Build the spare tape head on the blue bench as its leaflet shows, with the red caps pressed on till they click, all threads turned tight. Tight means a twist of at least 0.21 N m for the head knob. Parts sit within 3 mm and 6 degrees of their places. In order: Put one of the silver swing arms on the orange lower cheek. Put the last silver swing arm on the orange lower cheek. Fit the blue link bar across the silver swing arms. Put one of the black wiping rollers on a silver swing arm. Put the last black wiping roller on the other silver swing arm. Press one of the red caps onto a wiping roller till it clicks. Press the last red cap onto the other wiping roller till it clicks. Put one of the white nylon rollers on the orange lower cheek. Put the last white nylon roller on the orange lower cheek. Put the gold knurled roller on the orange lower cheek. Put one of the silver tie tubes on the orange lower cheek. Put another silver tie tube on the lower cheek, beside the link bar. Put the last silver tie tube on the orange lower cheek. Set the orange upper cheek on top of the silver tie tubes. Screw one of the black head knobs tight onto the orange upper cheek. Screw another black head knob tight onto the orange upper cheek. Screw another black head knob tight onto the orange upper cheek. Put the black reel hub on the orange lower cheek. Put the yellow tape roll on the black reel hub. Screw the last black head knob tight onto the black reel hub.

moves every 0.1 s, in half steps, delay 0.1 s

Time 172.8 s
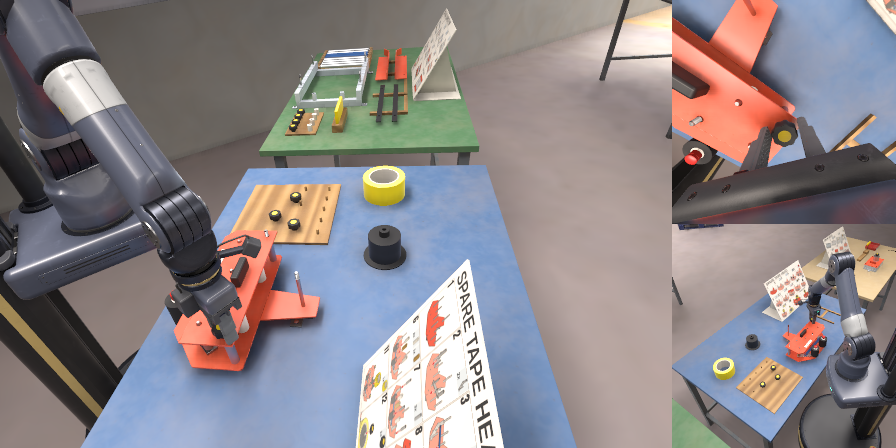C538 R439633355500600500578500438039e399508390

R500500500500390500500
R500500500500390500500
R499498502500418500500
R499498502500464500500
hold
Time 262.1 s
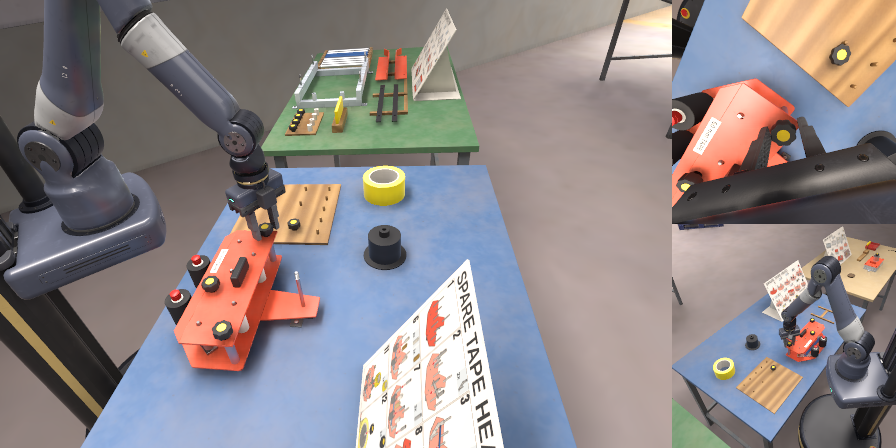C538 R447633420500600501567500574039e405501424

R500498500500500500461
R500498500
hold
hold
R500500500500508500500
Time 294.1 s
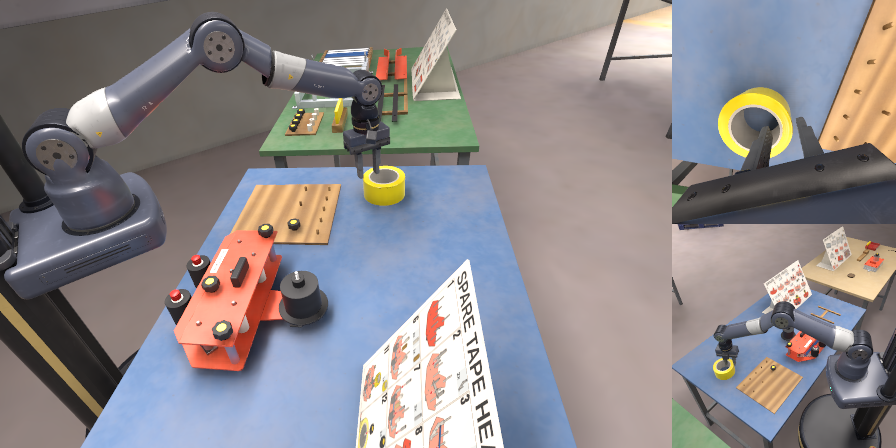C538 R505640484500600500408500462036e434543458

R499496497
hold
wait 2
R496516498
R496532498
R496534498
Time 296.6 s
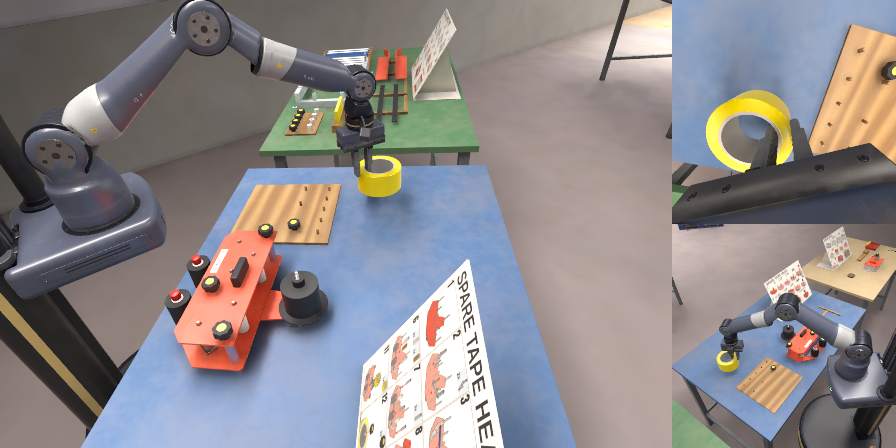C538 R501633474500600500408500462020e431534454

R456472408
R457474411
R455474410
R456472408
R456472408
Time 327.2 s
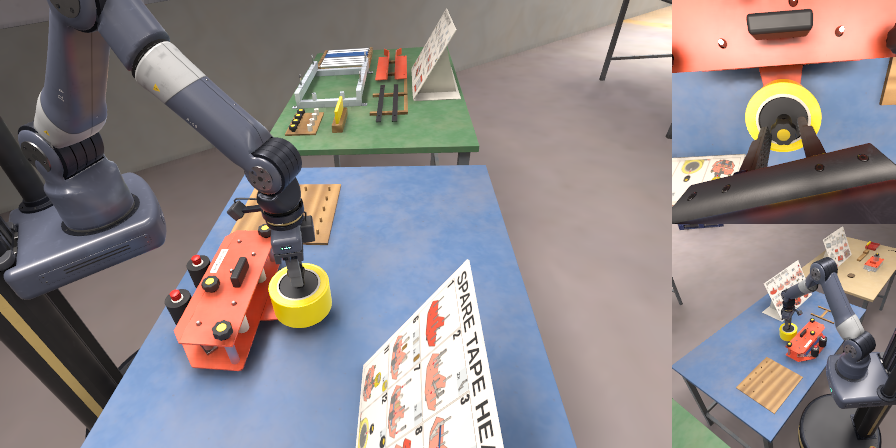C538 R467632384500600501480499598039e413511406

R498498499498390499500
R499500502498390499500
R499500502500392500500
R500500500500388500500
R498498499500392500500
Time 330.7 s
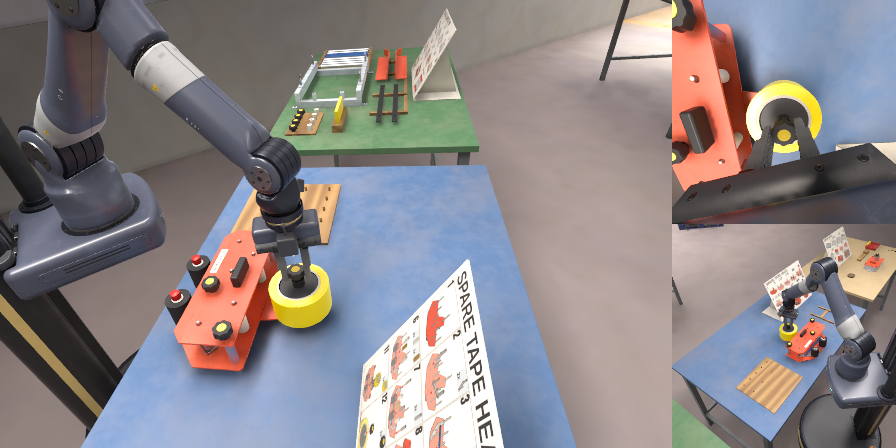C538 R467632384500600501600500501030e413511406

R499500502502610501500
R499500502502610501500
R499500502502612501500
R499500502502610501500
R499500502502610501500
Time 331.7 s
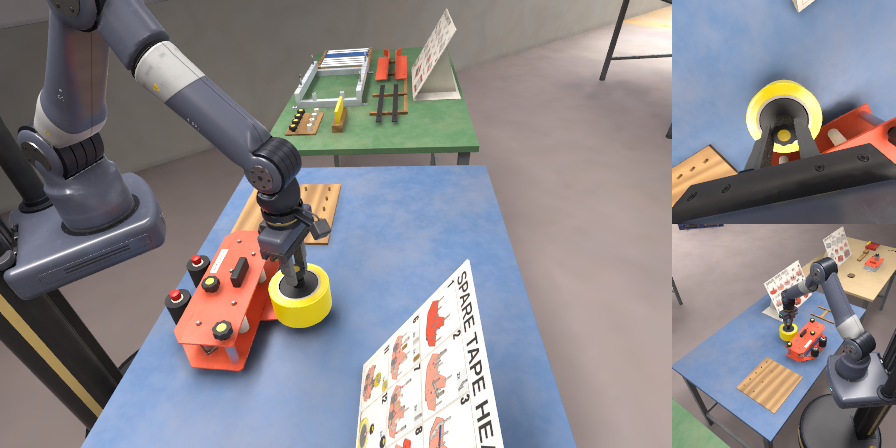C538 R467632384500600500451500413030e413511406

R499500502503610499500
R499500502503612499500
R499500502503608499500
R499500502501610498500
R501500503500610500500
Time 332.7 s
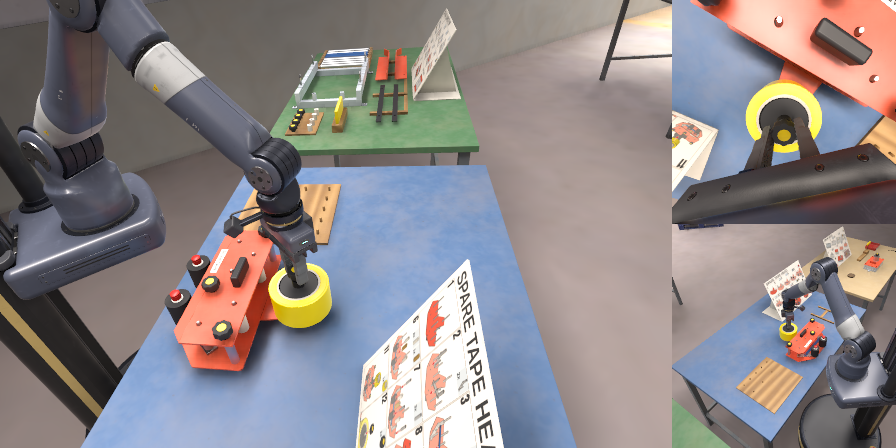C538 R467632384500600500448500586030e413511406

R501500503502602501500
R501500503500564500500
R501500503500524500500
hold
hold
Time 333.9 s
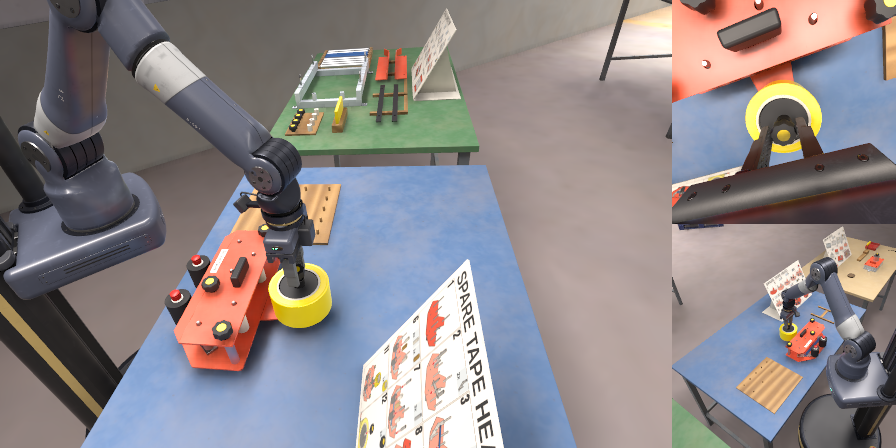C538 R467632384500600500516500599040e413511406

hold
R500498500500496500500
R500498500501464498500
R500498500501424498500
R498498499500404500500
R499500502500398500500
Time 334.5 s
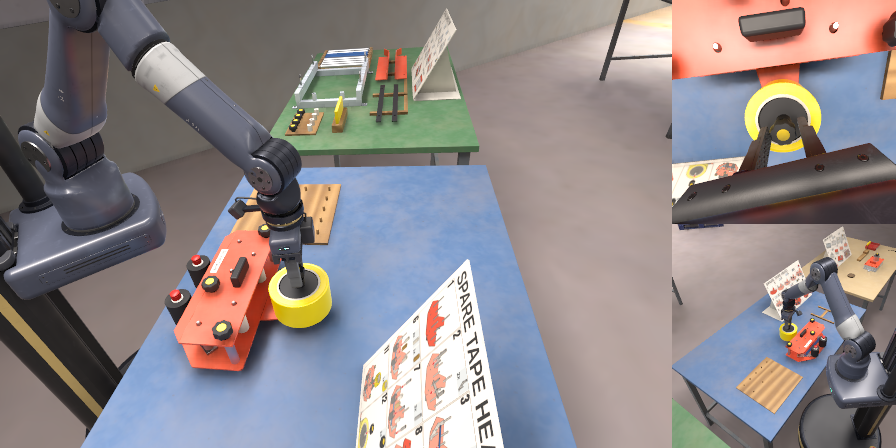C538 R467632384500600501487499599039e413511406

R499500502500398500500
R498500499498398499500
R498498499499398497500
R499498502501396498500
R499498502500400500500
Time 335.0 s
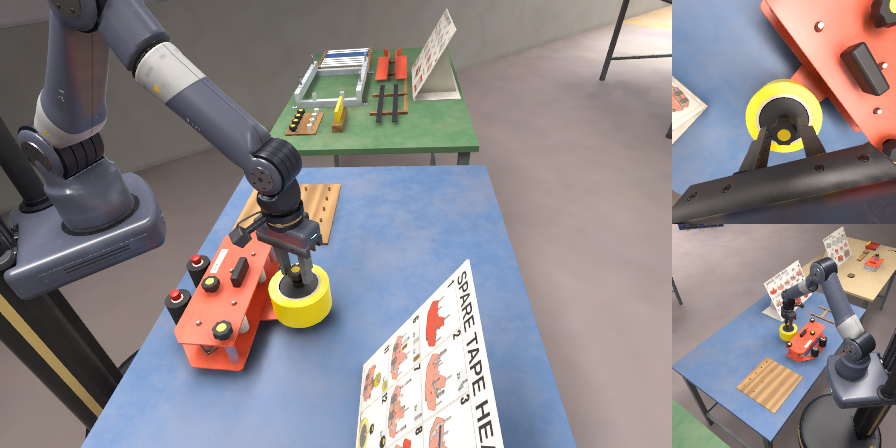C538 R467632384501600501411500545039e413511406

R498500499500400500500
R498500499500398500500
R498500499498396499500
R499498502498400499500
R499498502500400500500
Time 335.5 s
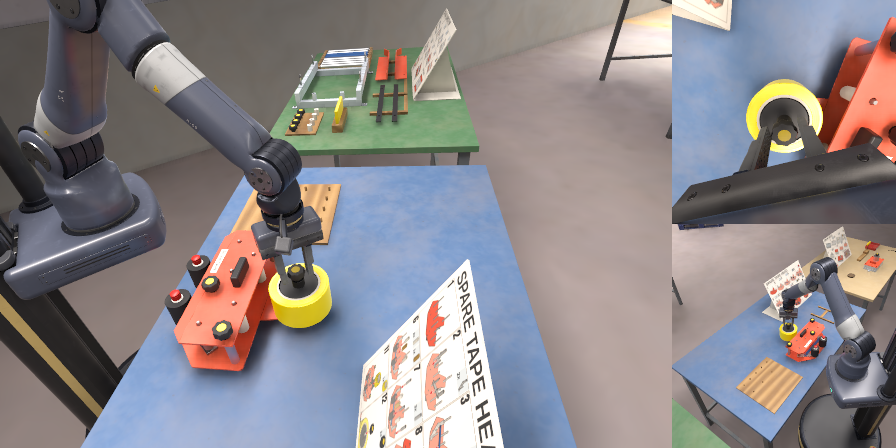C538 R467632384500600501413501451039e413511405

R499498502500398500500
R498500499500398500500
R498500499500400500500
R499500502500400500500
R499498502498398499500
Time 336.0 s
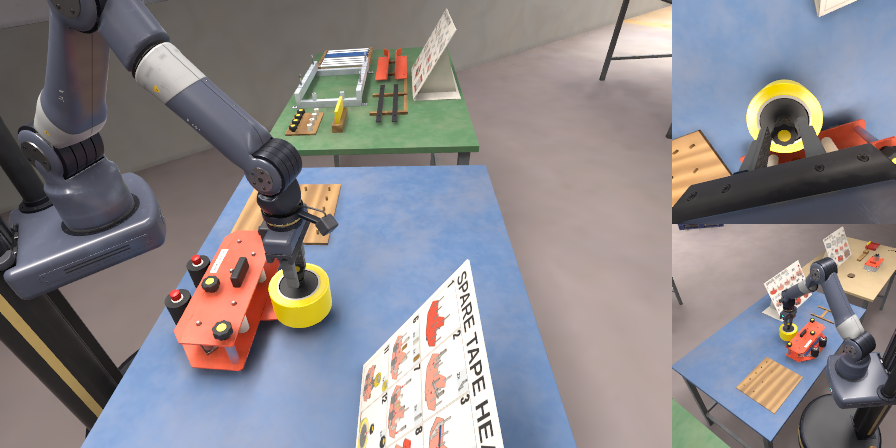C538 R467632384500600501490501401039e413511405

R500498500499400497500
R498498499501398498500
R497500501500398500500
R499500502498396499500
R499498502498398499500
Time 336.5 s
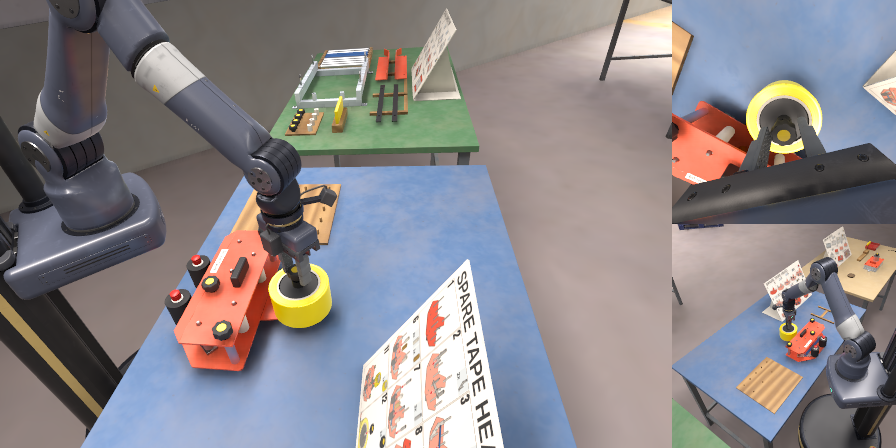C538 R467632384500600501576501436039e413511405

R498498499500400500500
R498498499500402500500
R500500500500432500500
hold
hold
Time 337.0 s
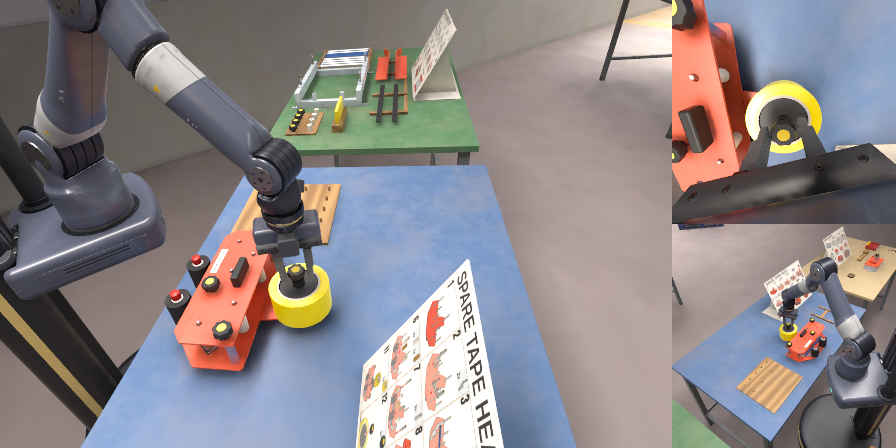C538 R467632384500600501599500516039e413511406

R497498501498500499461
hold
hold
hold
R500498500501504498500
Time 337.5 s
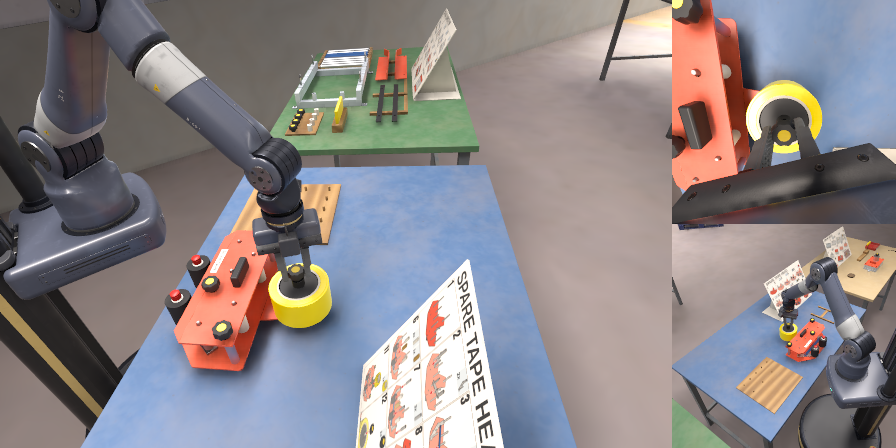C538 R467632384500600500598500518031e413511406

R500500500501536498500
R500500500500576500500
R500500500500594500500
R500500500500600500500
R500500500502602501500
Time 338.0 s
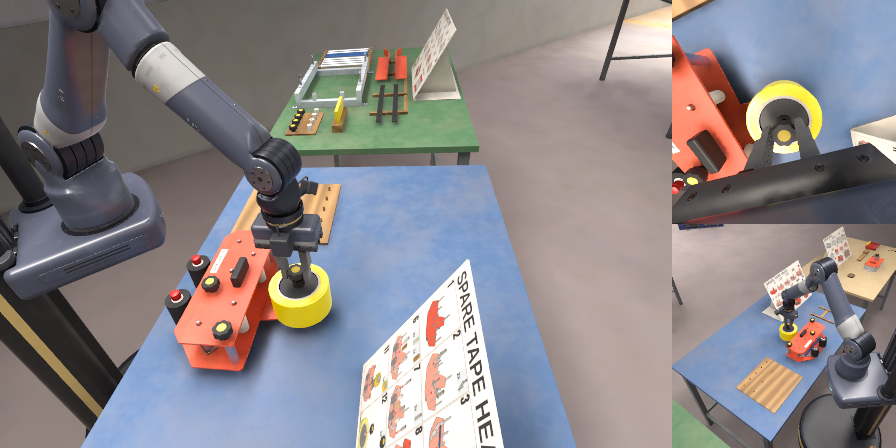C538 R467632384500600501596500472031e413511406

R500500500502602501500
R499500502502602501500
R499500502502602501500
R499500502502600501500
R499500502502600501500
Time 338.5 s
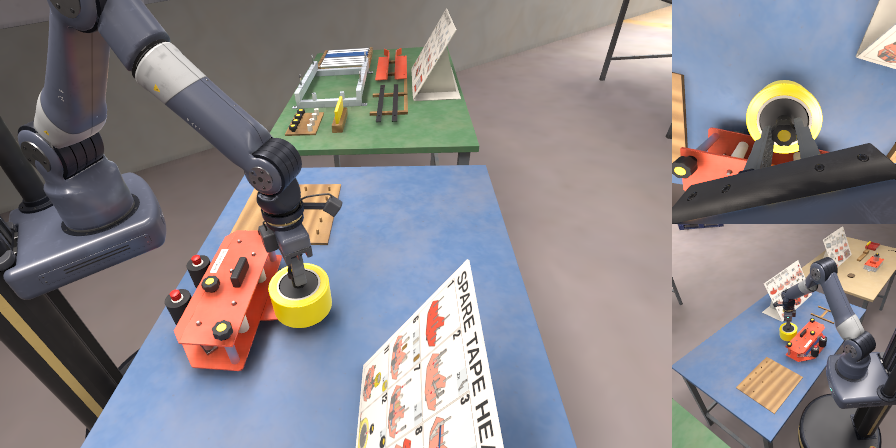C538 R467632384500600500531500405031e413511406

R499500502502602501500
R499500502503602499500
R499500502503602499500
R499500502503602499500
R499500502503602499500
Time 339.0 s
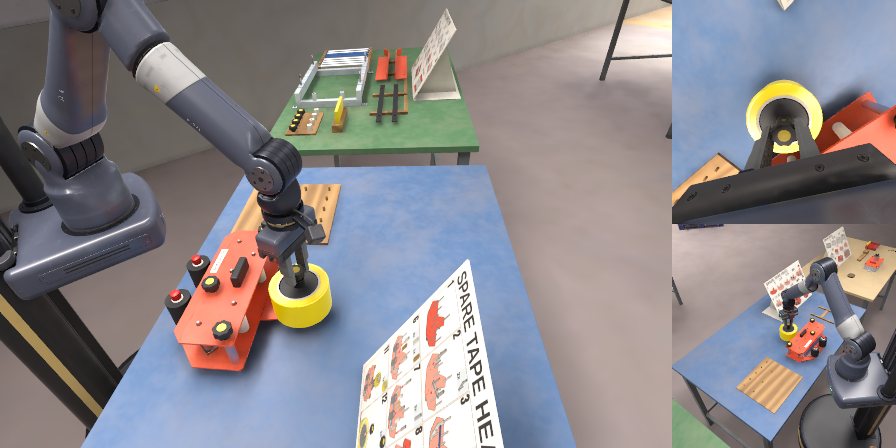C538 R467632384500600500440500420031e413511406

R499500502503602499500
R499500502501602498500
R501500503500602500500
R501500503500600500500
R501500503500602500500
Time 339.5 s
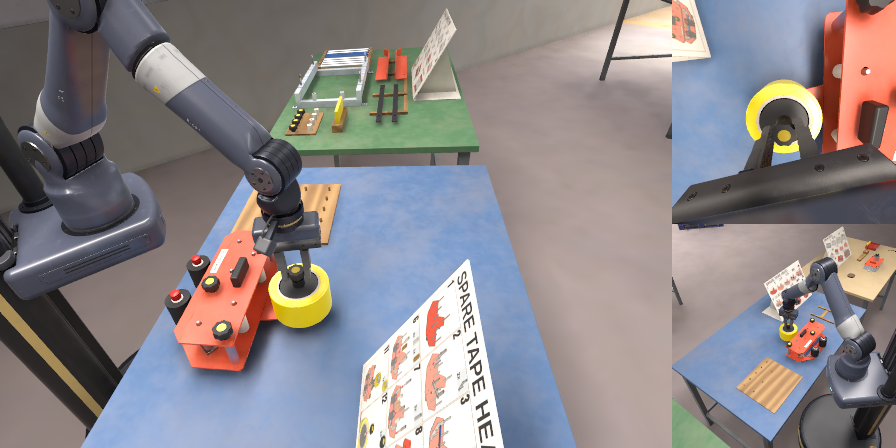C538 R467632384500600501400500504031e413511405

R501500503500602500500
R501500503500600500500
R501500503500588500500
R501500503500574500500
R501500503500556500500
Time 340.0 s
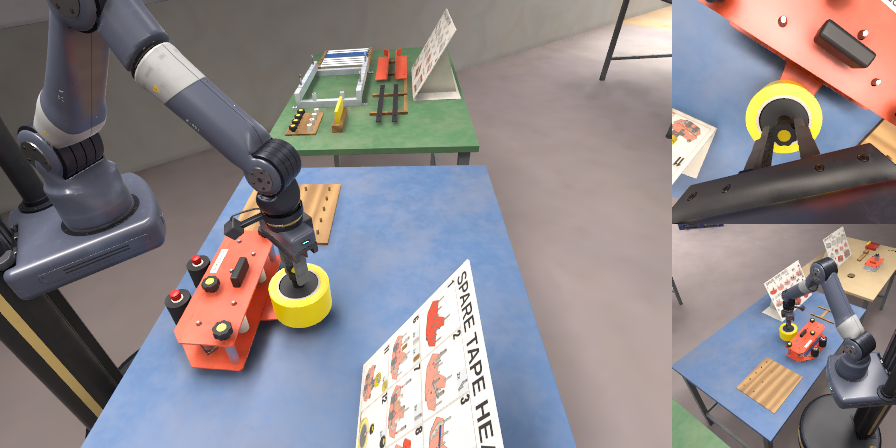C538 R467632384500600500443500582031e413511406

R501500503501538498500
R499500502501522498500
hold
hold
R497500501502502501510
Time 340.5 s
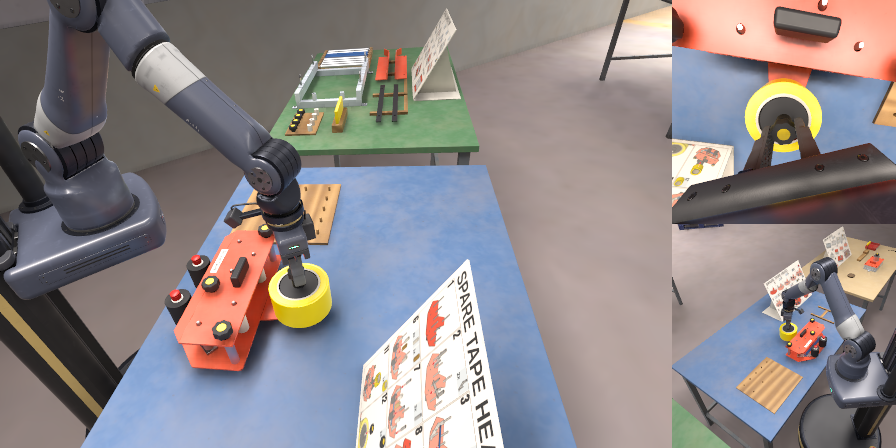C538 R467632384501600501469500595031e413511406

R497500501502502501509
R500498500500500500500
hold
R497496501
R497476501
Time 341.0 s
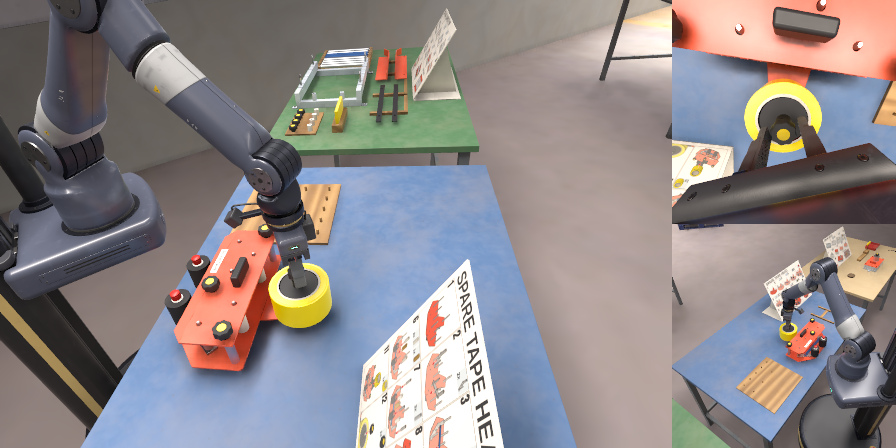C538 R467632384500600501470499595040e413511405

R497448501500500500540
R483430507
R463422514
R448424522
R439432524
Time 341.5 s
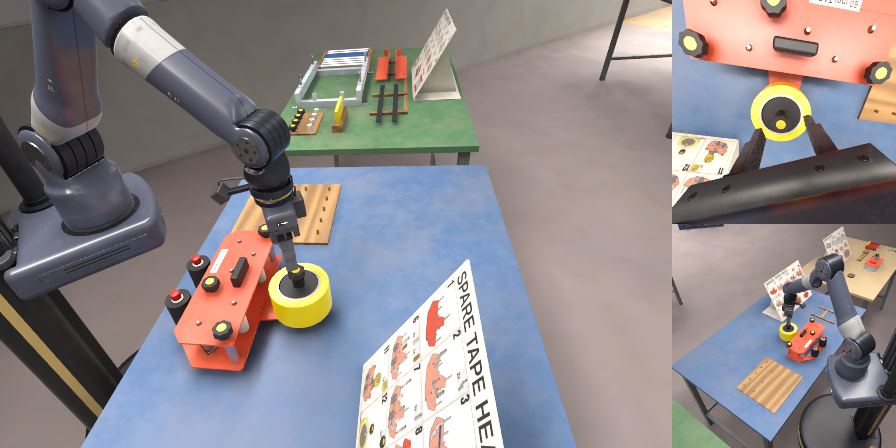C538 R463618386501600501470499595060e404503409

R445444523
R457458518
R474476511
hold
hold
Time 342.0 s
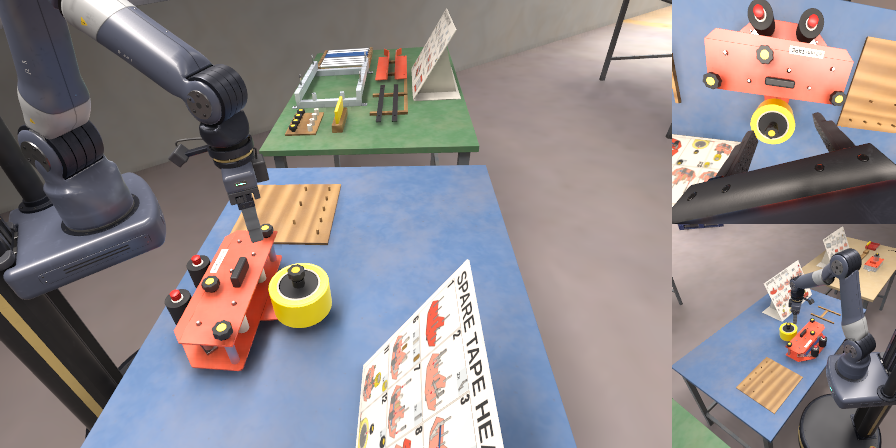C538 R451605391501600501470499595080e389493416

R500500500
hold
hold
hold
hold
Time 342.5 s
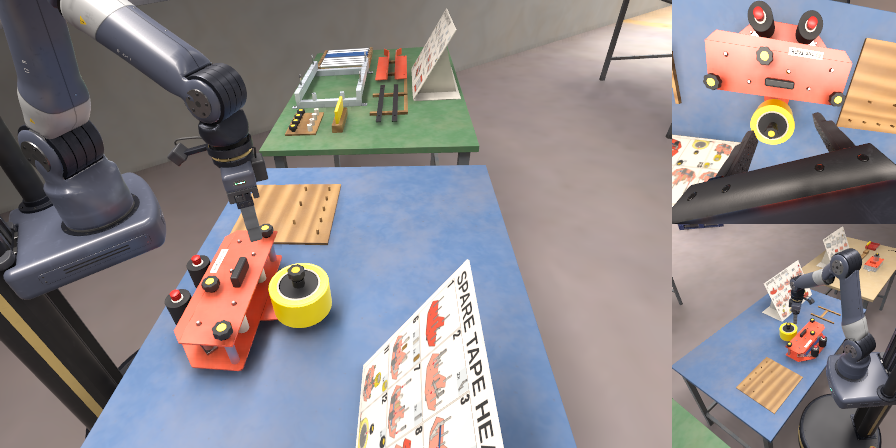C538 R451605391500600501470499595080e389493415

hold
hold
hold
hold
hold
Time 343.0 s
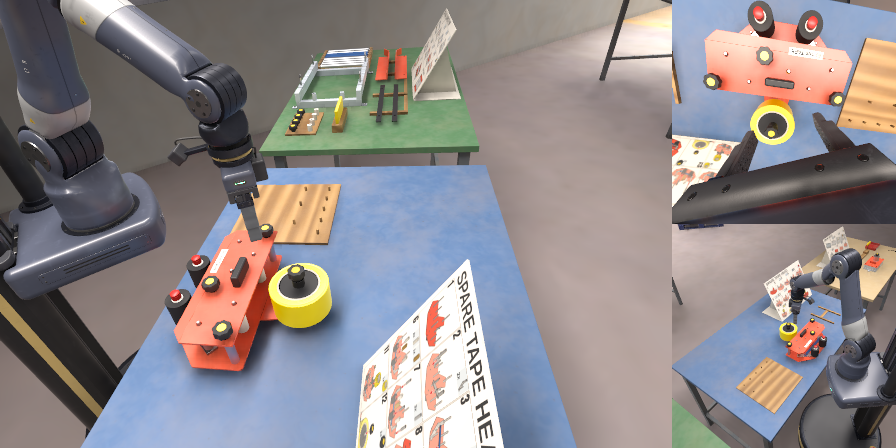C538 R451605391500600501470499595080e389493415

done
